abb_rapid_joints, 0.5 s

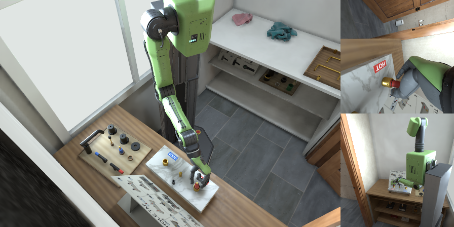R joints 6 -1 83 -39 -60, 572 -186 130, 43 -52 -74, 72 70 -7, 19, tips 14 24 124, 15 72 125, 7 44 70, -10 40 63. Torso joints 932. Camera 899 -415 1160, -58 20 -79, 37 93 -3
MoveAbsJ [6.5,-0.6,83.4,-38.9,-60.4], vmax, fine, tool0;
g_MoveTo 19.1;
Set_thumb [14.3,23.6,124.5];
Set_index [14.7,71.5,125.1];
Set_middle [6.7,43.8,69.6];
Set_ring [-9.8,39.9,62.8];
Set_torso [931.7];

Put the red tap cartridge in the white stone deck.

MoveAbsJ [6.3,-0.7,88.3,-43.7,-60.4], vmax, fine, tool0;
g_MoveTo 19.8;
Set_thumb [15.2,22.7,124.3];
Set_index [14.6,71.7,125.1];
Set_middle [6.0,43.5,74.2];
Set_ring [-9.8,40.3,65.6];
